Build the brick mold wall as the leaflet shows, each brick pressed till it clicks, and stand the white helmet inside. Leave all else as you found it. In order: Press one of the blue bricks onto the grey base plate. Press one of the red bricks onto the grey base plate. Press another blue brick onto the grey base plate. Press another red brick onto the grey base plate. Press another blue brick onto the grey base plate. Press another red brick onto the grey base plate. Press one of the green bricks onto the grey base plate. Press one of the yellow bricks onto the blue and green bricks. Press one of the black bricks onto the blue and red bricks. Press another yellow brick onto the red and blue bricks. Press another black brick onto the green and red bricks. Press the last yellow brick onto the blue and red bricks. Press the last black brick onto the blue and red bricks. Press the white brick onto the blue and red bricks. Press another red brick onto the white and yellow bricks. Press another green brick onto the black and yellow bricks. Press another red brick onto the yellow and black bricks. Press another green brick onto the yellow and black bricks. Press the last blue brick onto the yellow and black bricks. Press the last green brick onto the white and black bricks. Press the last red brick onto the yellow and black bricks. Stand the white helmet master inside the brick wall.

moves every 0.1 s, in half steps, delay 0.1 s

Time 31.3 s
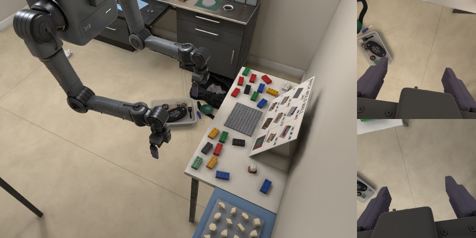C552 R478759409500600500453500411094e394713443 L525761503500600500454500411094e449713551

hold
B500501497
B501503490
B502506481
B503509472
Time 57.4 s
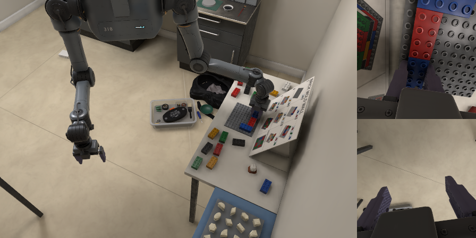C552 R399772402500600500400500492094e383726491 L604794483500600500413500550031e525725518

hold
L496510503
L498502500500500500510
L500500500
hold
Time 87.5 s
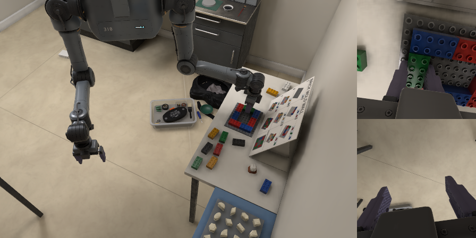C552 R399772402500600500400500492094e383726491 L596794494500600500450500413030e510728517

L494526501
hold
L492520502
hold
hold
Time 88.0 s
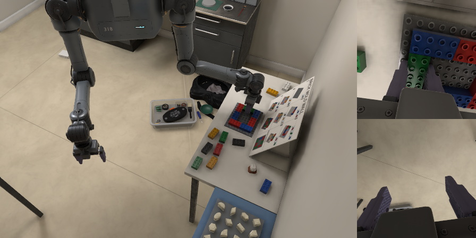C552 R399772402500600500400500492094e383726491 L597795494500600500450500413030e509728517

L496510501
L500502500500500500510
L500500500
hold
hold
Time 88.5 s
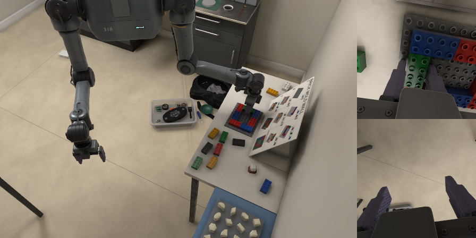C552 R398772402500600500400500492094e383726491 L597795494500600500450500413040e510728517

L500496500
L500478500
L502464502
L517468513500502500500
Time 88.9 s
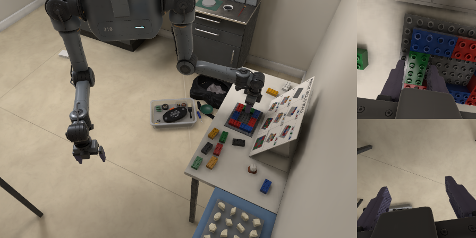C552 R398772402500600500400500492094e383726491 L597791494500600500450500413040e509728517

L534478528
L554482544500504500500
L567480556500506500500
L574480564500506500500
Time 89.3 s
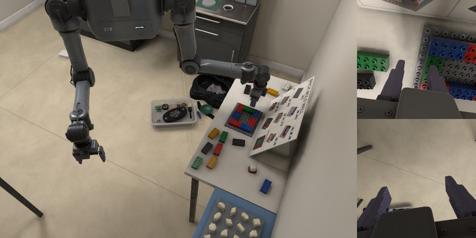C552 R398772402500600500400500492094e383726491 L607786503500600500447500415040e518727516

L579482565500506500500
L581488567500506500500
L581494567500506500500
L575498566502506500500
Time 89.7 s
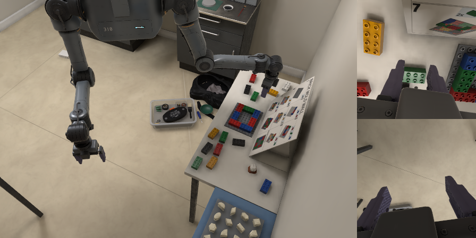C552 R398772402500600500400500492094e383726491 L623783516500600499444499417040e531723517

L567500560502506500500
L554502546
L539502533500502498500
L520502516
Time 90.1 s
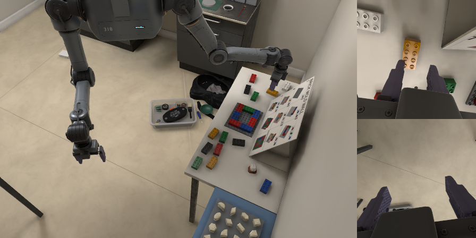C552 R399772402500600500400500492094e383726491 L637783528500600500441500420040e548714523

hold
hold
hold
L500538502
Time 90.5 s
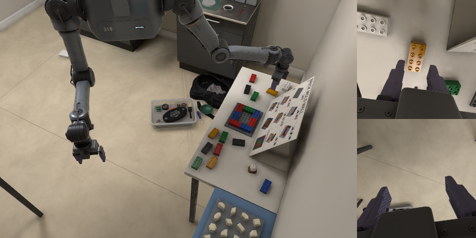C552 R398772402500600500400500492094e383726491 L638784529500600500441500420040e549714524

L498570502
L498562500
L500536500
L502514500
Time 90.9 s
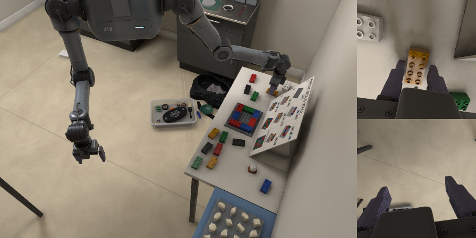C552 R398772402500600500400500492094e383726491 L638795529500600500441500420040e552712525

hold
hold
L500502500500500500460
hold
L500500500
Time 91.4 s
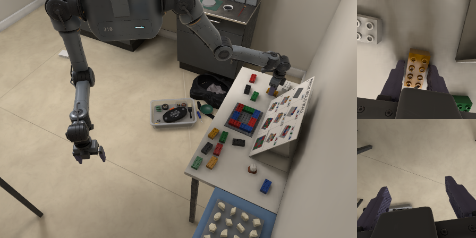C552 R398772402500600500400500492094e383726491 L638796529500600500441500420040e553711525

hold
hold
hold
L500494500
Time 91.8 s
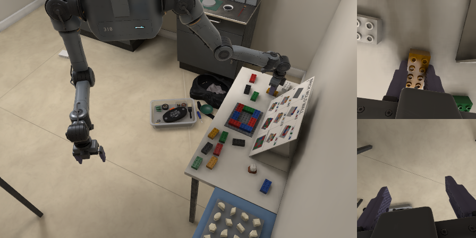C552 R398772402500600500400500492094e383726491 L638796529500600500441500420030e553711525

L500470500
L495448497
L482456490
L461476479500498502500
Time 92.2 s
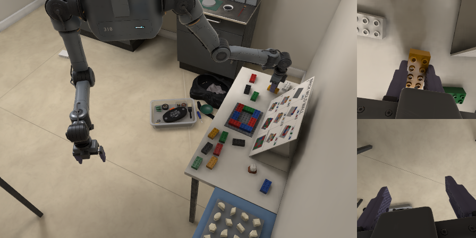C552 R399772402500600500400500492094e382726491 L637788528501600500441500420030e548715524

L443484463500496502500
L434482446500494500500
L431480433500494500500
L433482424500494502500
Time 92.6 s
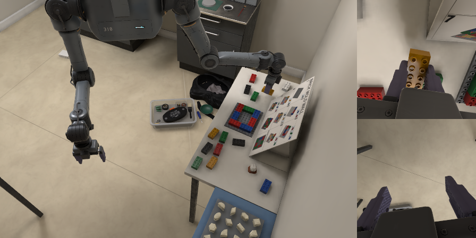C552 R398772402500600500400500492094e382726491 L623784517501600500444501417030e532723519

L438486419498494502500
L443492414498494500500
L446498417500494500500
L451502428500494502500
